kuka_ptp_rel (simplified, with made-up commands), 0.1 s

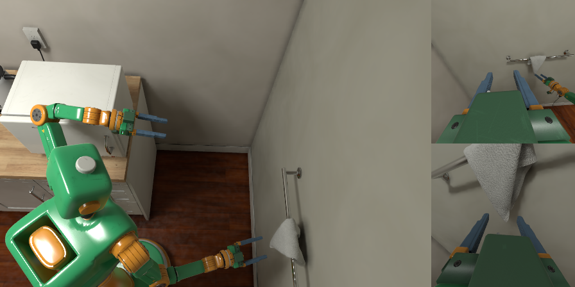R joints -3 15 23 74 -161 -5 -163, 455 -442 986, 89 -45 -13, -46 -82 -34, 64. L joints 138 69 -99 128 -84 37 -151, 400 63 1371, 69 -68 -26, -70 -71 -1, 48. Torso joints 930. Camera 101 -410 2286, 37 30 -88, 71 -70 7

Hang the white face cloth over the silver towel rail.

R: PTP_REL {A1 -4.24, A2 -2.12, A3 0.89, A4 4.84, A5 -0.02, A6 0.00, A7 -0.19}
R: GRIP(71.3)
L: PTP_REL {A1 -0.03, A2 -0.07, A3 -0.02, A4 -0.05, A5 -0.04, A6 -0.03, A7 0.02}
